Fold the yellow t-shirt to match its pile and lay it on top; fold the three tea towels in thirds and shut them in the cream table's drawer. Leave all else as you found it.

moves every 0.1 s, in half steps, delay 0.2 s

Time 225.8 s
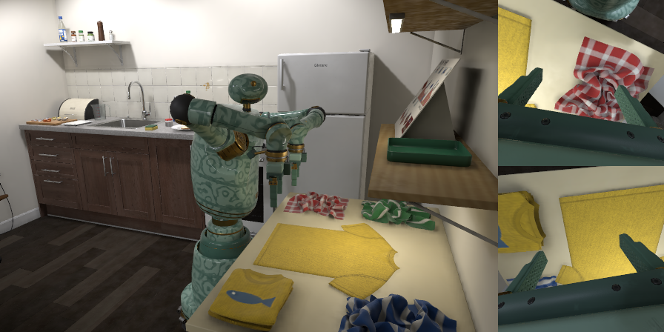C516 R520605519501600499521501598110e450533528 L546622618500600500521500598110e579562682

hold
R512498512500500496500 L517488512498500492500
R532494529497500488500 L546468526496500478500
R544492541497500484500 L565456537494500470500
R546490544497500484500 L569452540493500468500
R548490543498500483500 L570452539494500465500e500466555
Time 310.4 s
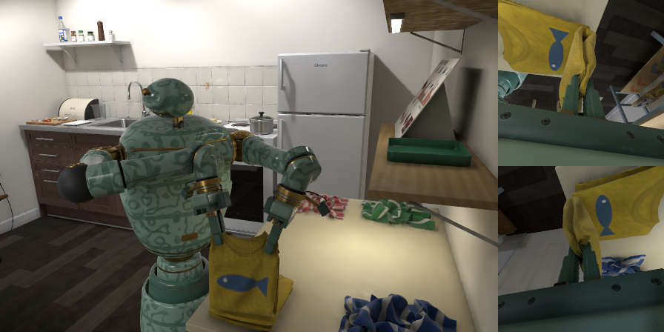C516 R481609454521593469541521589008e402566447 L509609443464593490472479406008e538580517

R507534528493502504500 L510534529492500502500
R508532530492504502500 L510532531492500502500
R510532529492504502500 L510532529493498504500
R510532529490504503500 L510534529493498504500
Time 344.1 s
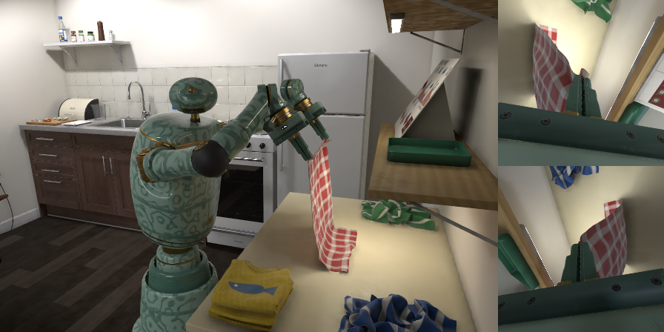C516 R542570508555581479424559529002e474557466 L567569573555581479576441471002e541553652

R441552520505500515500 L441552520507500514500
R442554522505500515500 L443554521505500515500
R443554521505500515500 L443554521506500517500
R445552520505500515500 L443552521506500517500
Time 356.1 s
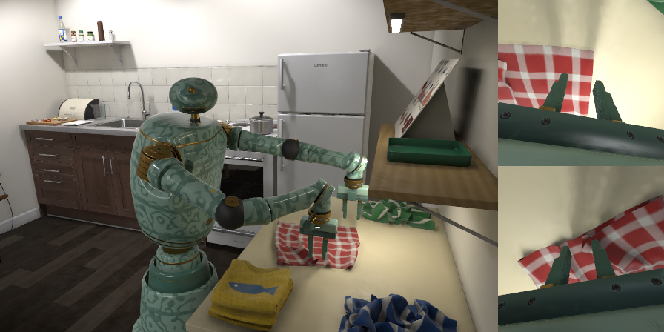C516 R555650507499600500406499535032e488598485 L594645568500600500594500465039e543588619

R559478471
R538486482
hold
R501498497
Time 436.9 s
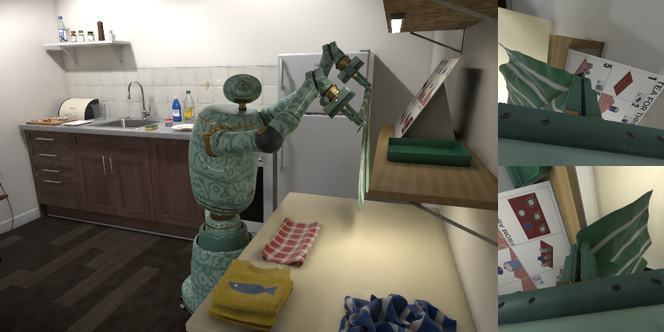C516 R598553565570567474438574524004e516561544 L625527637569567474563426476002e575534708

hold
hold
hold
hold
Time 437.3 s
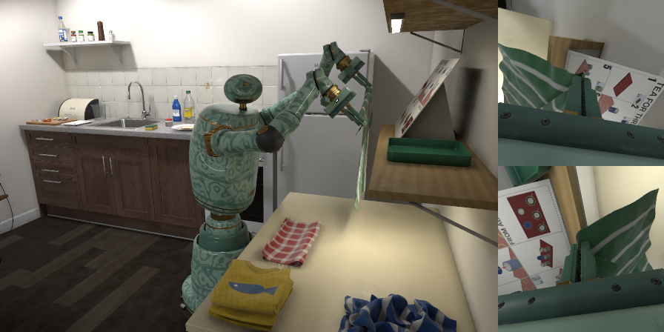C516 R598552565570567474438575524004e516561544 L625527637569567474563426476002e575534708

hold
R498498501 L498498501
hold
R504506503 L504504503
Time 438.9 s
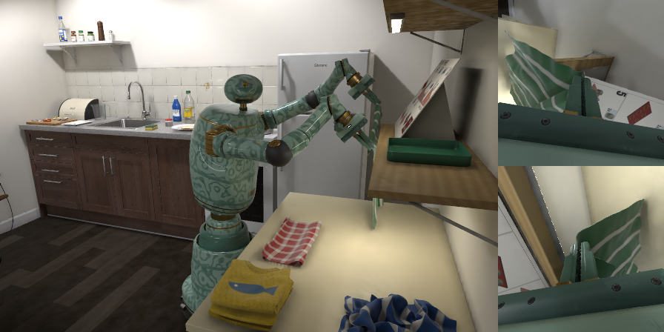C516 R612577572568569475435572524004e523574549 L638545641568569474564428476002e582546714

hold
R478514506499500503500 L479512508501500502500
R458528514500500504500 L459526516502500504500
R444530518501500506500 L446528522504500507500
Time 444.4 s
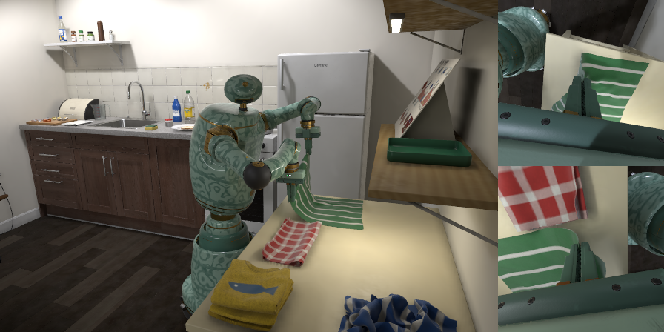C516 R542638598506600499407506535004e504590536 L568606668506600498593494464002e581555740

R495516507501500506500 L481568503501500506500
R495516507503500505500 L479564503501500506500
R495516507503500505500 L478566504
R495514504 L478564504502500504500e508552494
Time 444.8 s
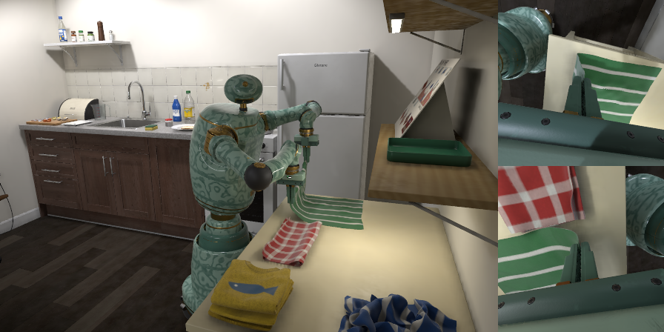C516 R541641600502600499406502535004e505592537 L565619668502600499593498465002e583563739

R495516504501500502500 L478566504503500505500
R495516504 L478566506502500508500
R495516504 L477564507502500508500
R495514504500500500537 L478560506503500505534
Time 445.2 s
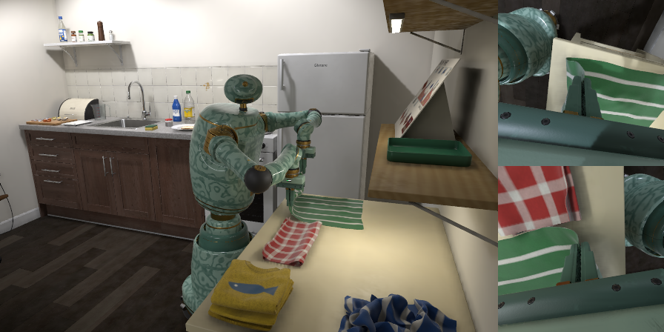C516 R540644601500600500406500535004e505595537 L561633669498600501594502465002e585574738

R495508503 L486536503502502504500
hold
hold
R500494500 L501496502
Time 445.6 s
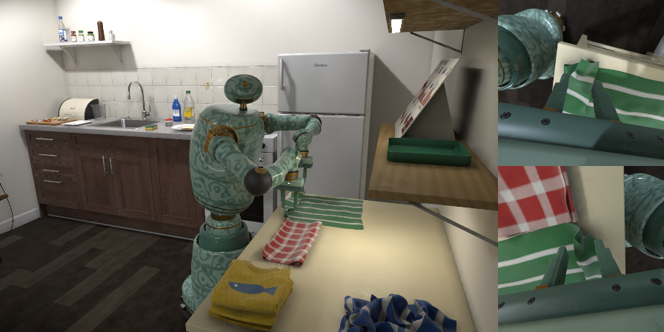C516 R540647601500600500406500535041e505596538 L558641670495600502593505464036e585580737

R502474499 L503482501499498498500
R504452498 L505464497498498496500
R502442499 L505456497497500495500
R502440499 L505456497
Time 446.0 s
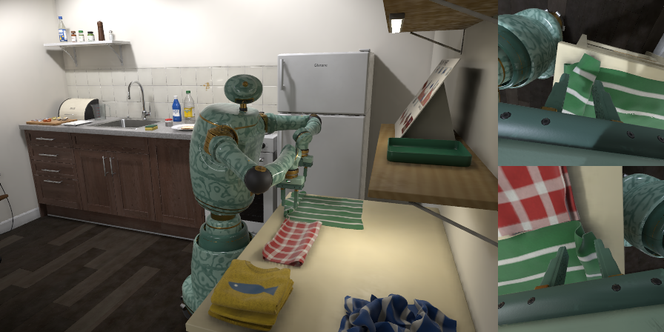C516 R540641601500600500406500535041e506592537 L559638670496600501594504465036e585578737

R504440498e508460498 L507456496498500496500
R504442498 L507458496498500496500
R500464500 L504474498
L500492500501500497500
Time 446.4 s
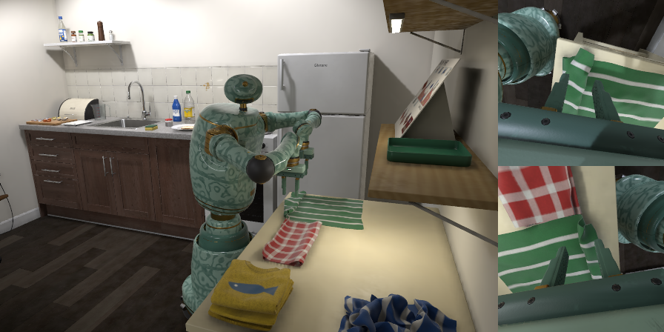C516 R541629601500600500406500535041e508583537 L560628669499600500593500464036e584571738

hold
R500500500 L500500500500500500500
hold
hold
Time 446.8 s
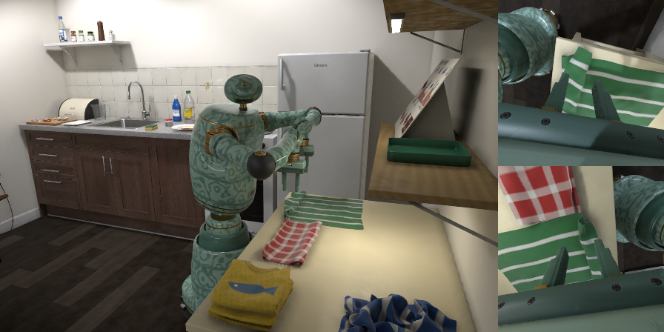C516 R541627600500600500406500535041e508582537 L560627669500600500593500464036e584570737

hold
hold
R531500487 L531500490
R564500476500498500497 L565500479
R581504469 L584502472
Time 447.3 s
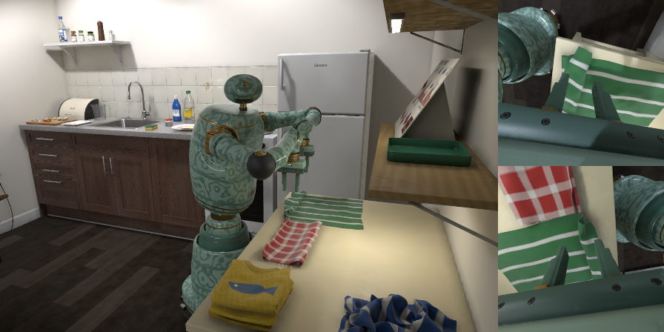C516 R541627600500600500406500535041e508582537 L561628669500600500593500464036e584570738

R583504469499498498500 L586504471
R582504467499496498500e522520518 L584506472
R583506466 L586506471
R584510468499498498500 L588510470
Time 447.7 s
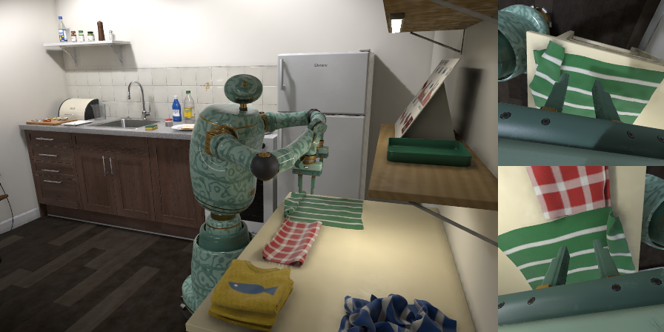C516 R560628593499600500406499533038e512584540 L580628662499600500593501464036e585573735

R581512469501496497500 L583512470501500497500
R580516468501494497500 L582514471
R578522468499494498500 L577520471498498496500
R573528471499494498500 L574528473
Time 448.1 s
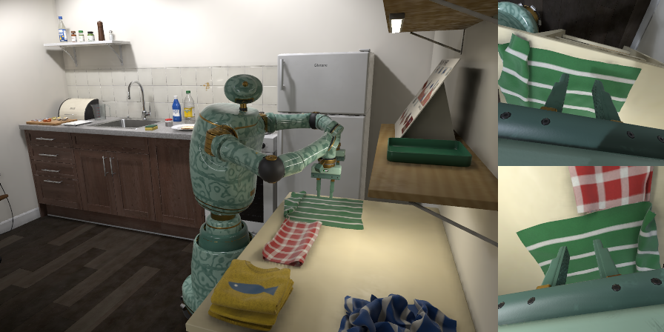C516 R577631586499600501405499531038e518588545 L598631655499600501593501464036e587576727

R567532474498494496500 L569534477499498498500
R562536476498494496500 L565536477501498497500
R558536478498494496500 L558536478
R552536479499494498500 L552536479499498498500
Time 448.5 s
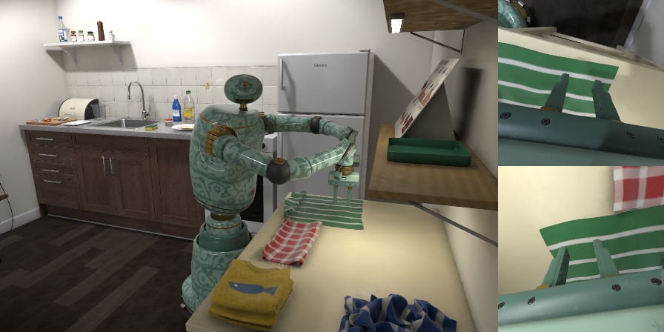C516 R592638580499600500404499526038e525593553 L613638650499600500594501466036e587581718

R545532483499494498500 L545532483
R536528487 L536528487499498498500
R526522489499498498500 L527520491
R514512493499498498500 L515512495
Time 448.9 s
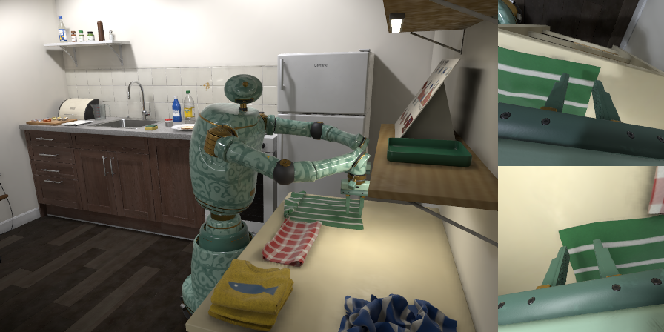C516 R601645576499600500403499523038e531595562 L623645646499600500594501467036e587586709

hold
hold
hold
R503512501 L499512498
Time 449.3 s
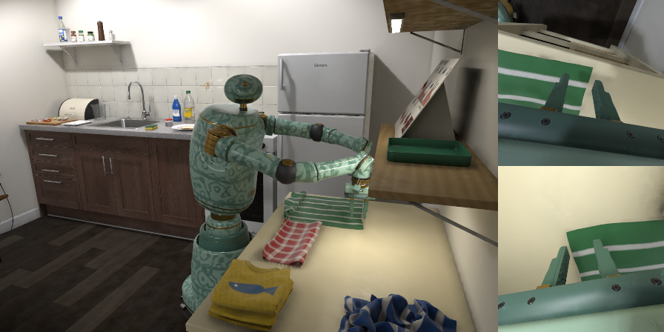C516 R603646575500600500402500522038e532595564 L625647645499600500595501467036e586587707

R504524500 L501524497
R504532500500502500500 L501530497
R506532499 L500530496
R505528502 L501528497
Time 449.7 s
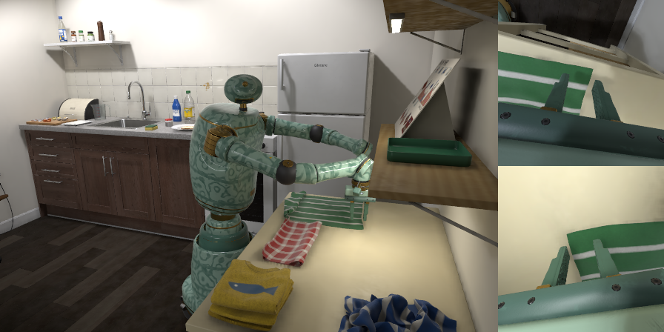C516 R604651575500600500403500522038e532597565 L625651645499600500595501468036e586589706

R504526500499502498500 L501528497
R503524501 L499524498
R502516499 L499516498499500498500
R502508499
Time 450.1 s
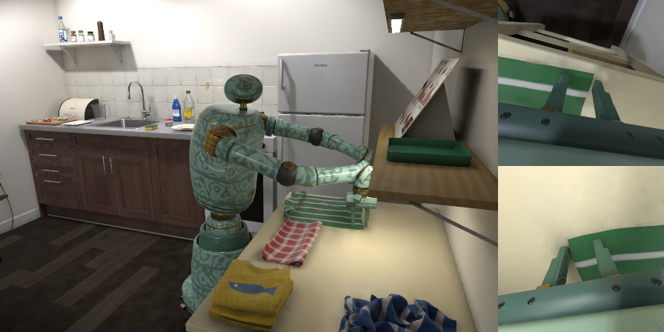C516 R605657575500600500403500523038e533599568 L625657644499600500595501468036e585593704

L500504500
hold
hold
R497502499500500500493 L498504501502500499495
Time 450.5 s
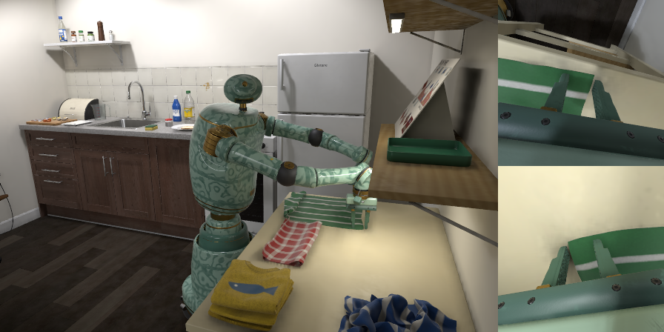C516 R605658575500600500403500523038e533599569 L625657644500600500595500468036e584593703

R494502501500500500488 L495504503500500500489
R494502501 L493504504
R492502502500500500483 L493504504500500500494
R492502502 L493504504
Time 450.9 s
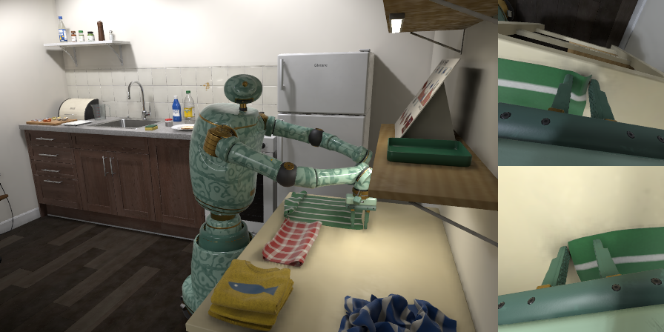C516 R605658575500600500403500523038e533600568 L624657644500600500595500467025e585593704

R494502501500500500490 L493504504500500500496
R494502501500500500490 L493504504
R492502502500500500490 L493504504500500500495
R492502502500500500490 L493504504
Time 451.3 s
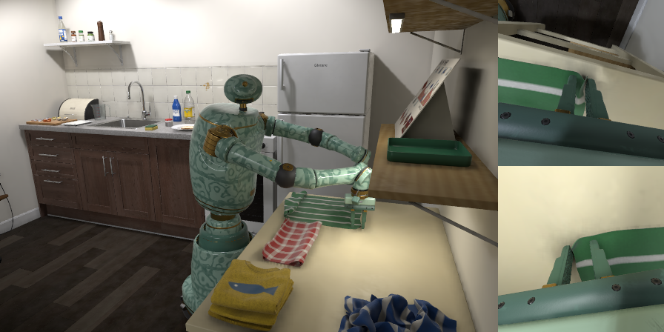C516 R604658575500600500403500523019e532601567 L623657644500600499595500467015e585593705

R491502500 L493504504502500499497
R491502500500500500497 L493504504
R492502502 L493504504
R496502500500500500505 L495504504500500500500
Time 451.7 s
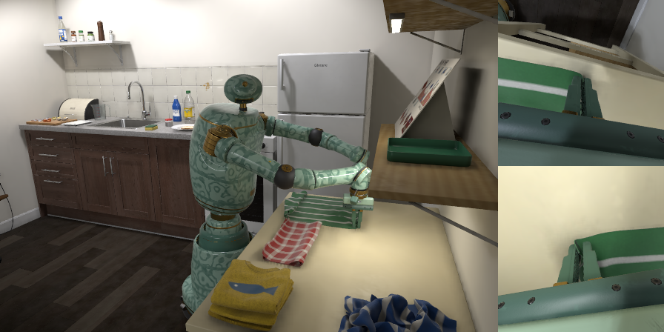C516 R602658576500600500403500523003e530601565 L622657645500600500595500468004e585593707

hold
hold
R497502499500500500495 L499504503500500500495
hold
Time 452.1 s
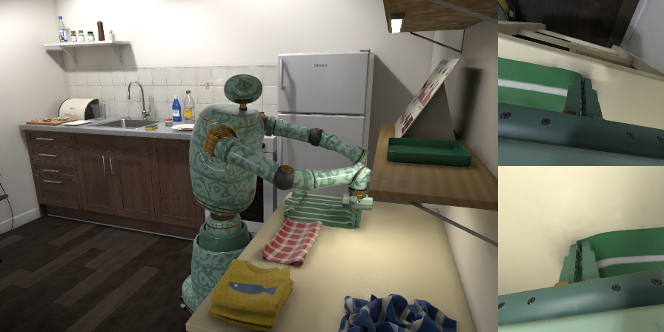C516 R602658576501600500403501523006e530602564 L622657645500600500595500467004e585593707

hold
hold
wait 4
R492470502499510498500 L500470504501502497500
R487436504498518496500 L498436505500504496500
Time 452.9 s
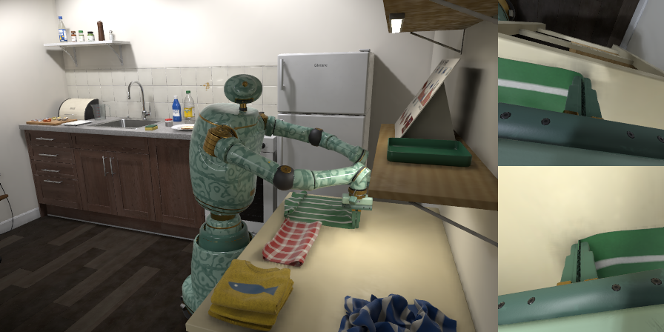C516 R602658576501600500403501523003e530602564 L621657645500600499595500467002e585593708

R479414508496518493500 L496414506498504492500
R472414511497512490500 L489414510497504488500
R461420515496506487500 L477418511496502487500
R449422518493502486500 L463420516493500486500
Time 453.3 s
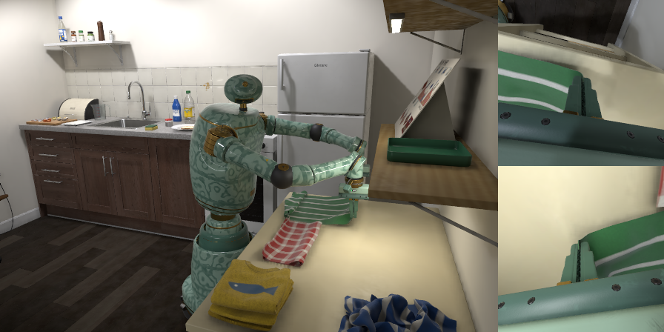C516 R599645577505600498406506533003e528598559 L621644646505600498594495465002e587588711

R441420520493502486500 L452418519494500483500
R437420522495500485500 L446418522494500483500
R441420520494500483500 L450416520494500483500
R450418516494500483500 L460416518494500483500
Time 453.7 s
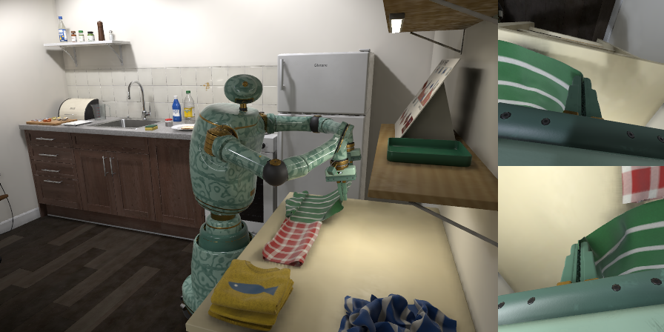C516 R587626582519598493408520535003e519589546 L612625650519598493592480465003e587576725

R469414510492500484500 L477412511493500481500
R488410503491500482500e496450493 L494408505493500481500
R502406499492500479500e499452498 L507404501493500481500
R509402496492500479500e500450500 L513402498492500479500
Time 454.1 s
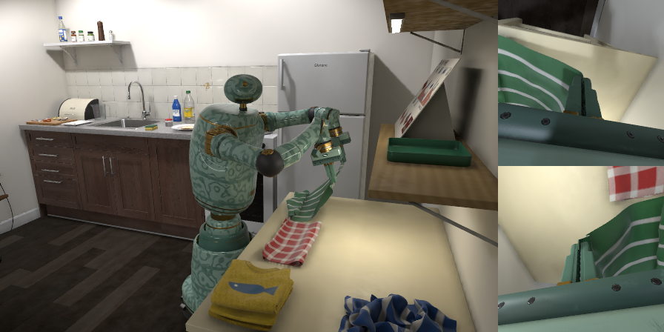C516 R581608585532594488412534533002e515579542 L606607653532594487588465466003e585566731

R513398496492500479500e502446504 L515400499493500477500
R516398497491500478500e504448507 L517400498493500477500
R518402496491502478500e504454509 L519402497494498478500
R519404493491502478500 L520406495492498479500
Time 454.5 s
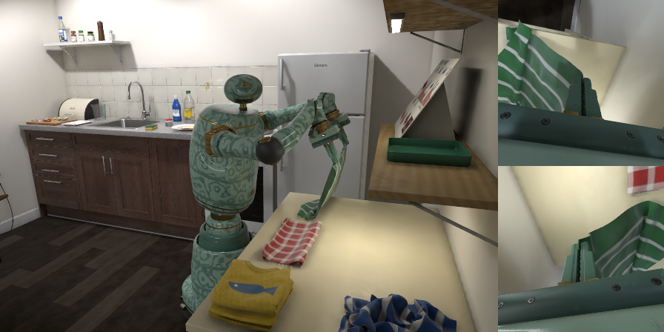C516 R583587584546587484418548531002e516568542 L609586652546587482581450469003e583556732

R521406492492500479500 L522408494492500479500
R522410494492500479500 L522414496493500481500
R527410491491500482500 L528412493494500483500
R532412489492500484500 L533412490494500483500
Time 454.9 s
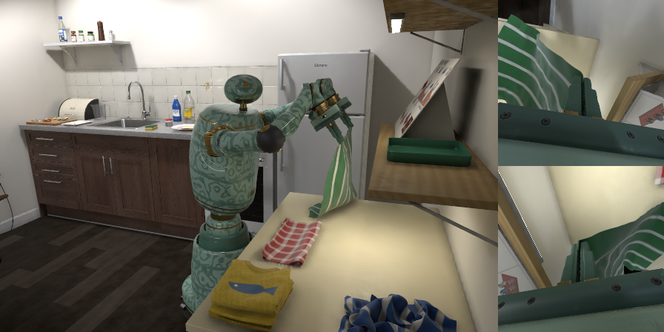C516 R588568583558579479426561528002e517559545 L614567651557579478574438472003e581549731

R538416486495500485500e519478526 L539416490495500485500
R541420484495502485500e527486532 L543422488497498484500
R546432484495502485500e526494530 L545434487497498484500
R546446484495500485500 L545448487495500485500
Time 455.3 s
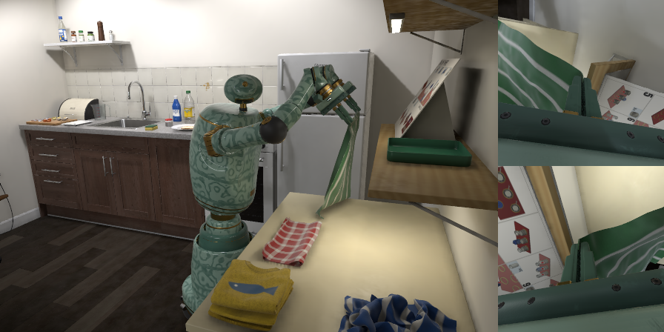C516 R595550580565572476433569525003e520554550 L621549648565572475567430474003e580544726

R543462483494500487500 L542466486496500487500
R541478484495500489500 L542480486497500488500
R540490482496500491500 L542490486497500490500
R539496483496500491500 L540498487496500493500
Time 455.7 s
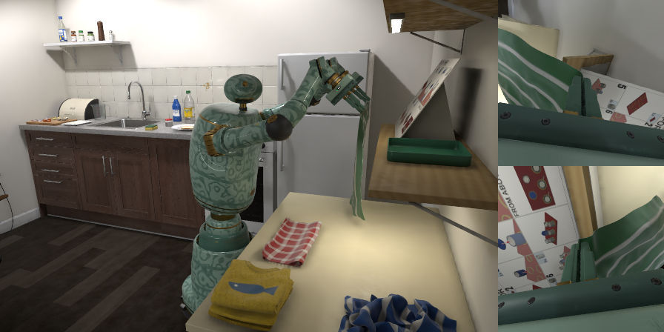C516 R604542577571566474439575523003e525554555 L630541645571565473561424477003e580543721

R535502485496502493500 L537502489
R530504488 L531504491500498496500
R518502491 L517504494500498496500
R505500497499500498500 L506502499
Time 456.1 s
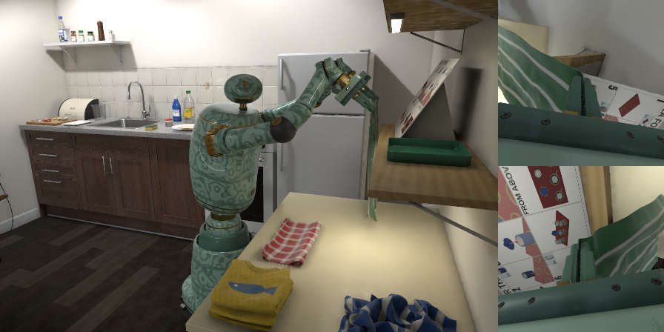C516 R612542574573562472442578522003e528556558 L638541642573562472558422478003e582545717

R500500500 L501500502
L501500502500500500500
hold
hold
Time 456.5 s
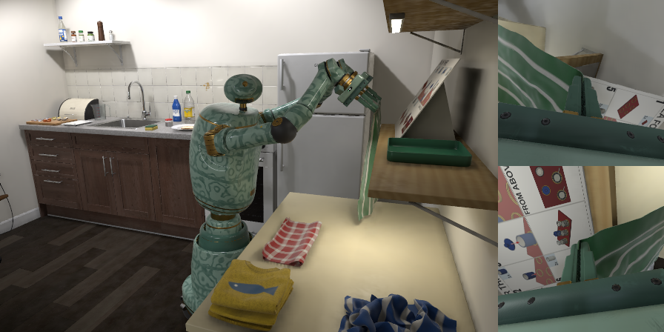C516 R613542574574562473442579522003e528557558 L639541642574562472558421478003e582546717

hold
hold
hold
hold
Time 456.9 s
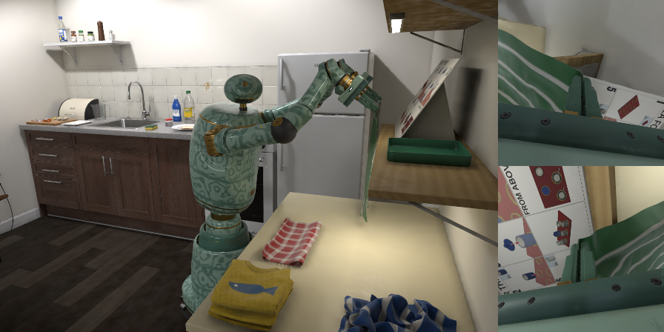C516 R613542574574562473442579522003e528557558 L639542642574562472558421478003e582546717

R497498499
hold
hold
hold
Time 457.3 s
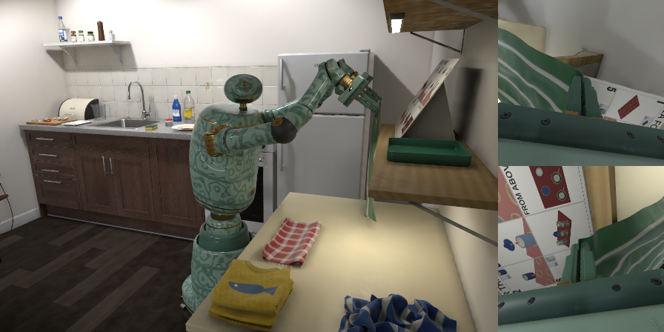C516 R613542574574562473442579522003e528557558 L639542642574562472558421478003e582546717

hold
hold
hold
hold
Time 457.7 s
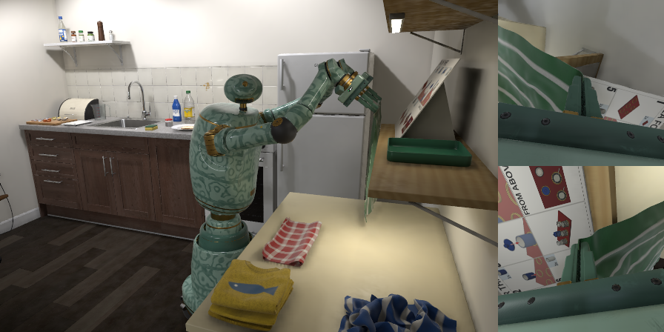C516 R613542574574562473442579522003e528557558 L639542642574562472558421478003e582546717

hold
hold
hold
hold
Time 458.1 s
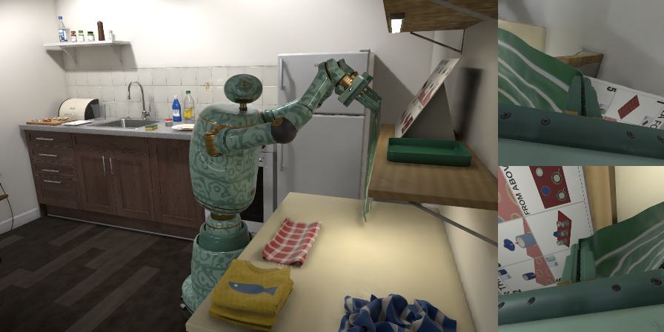C516 R613542574574562473442579522003e528557558 L639542642574562472558421478003e582546717

hold
hold
hold
hold
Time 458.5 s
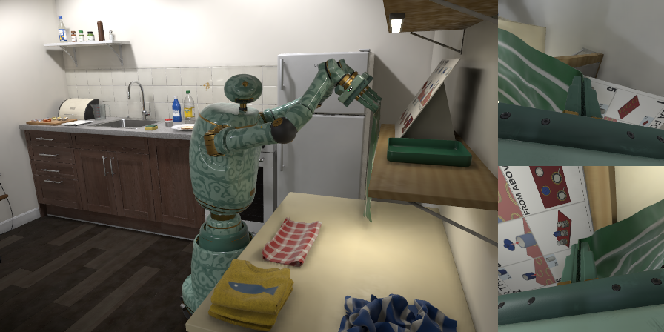C516 R613542574574562473442579522003e528557558 L639542642574562472558421478003e582546717

hold
hold
hold
hold
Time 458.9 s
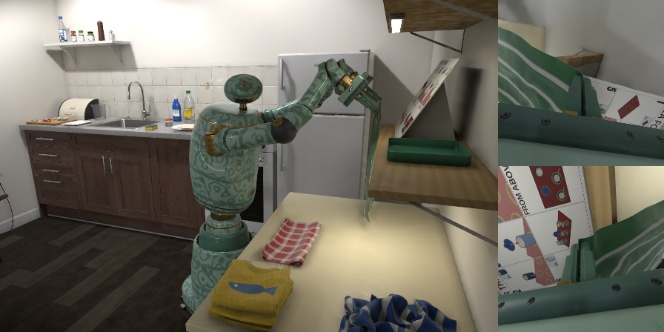C516 R613542574574562473442579522003e528557558 L639542642574562472558421478003e582546717

hold
hold
hold
hold
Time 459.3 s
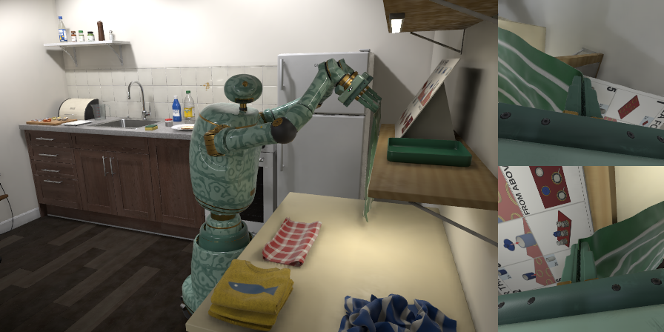C516 R613542574574562473442579522003e528557558 L639542642573562472558421478003e582546717

hold
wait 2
R484522503501500502500 L483522506501500502500
R466542508503500505500 L467542510503500505500
R452542512503500510500 L453542514504500509500
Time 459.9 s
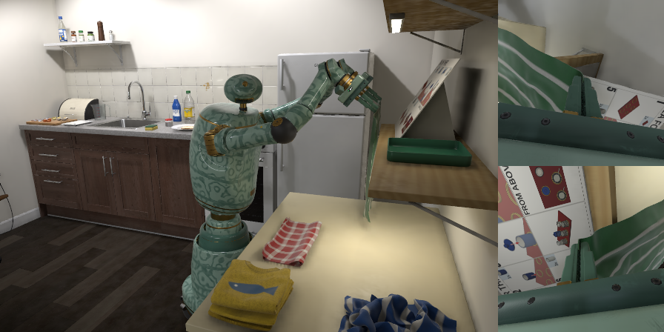C516 R613542574574562473442579522003e528558557 L638542642573562472558421478003e582547718

R445530516503502512500 L446532517504500513500
R439524521504502513500 L440524523504500513500
R437524522504500513500 L439524525504500513500
R439526521505500515500 L440526523504500513500
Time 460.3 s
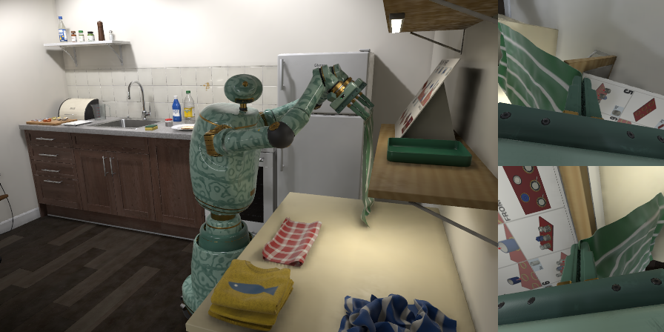C516 R605550576571566474438575523003e525559553 L630549644570566473562425476003e582547722

R441530520506500517500 L441530520505500515500
R444538518505500520500 L445538520507498519500
R448544517507500523500 L450546520510500524500
R450548516511502526500 L452550519511500526500
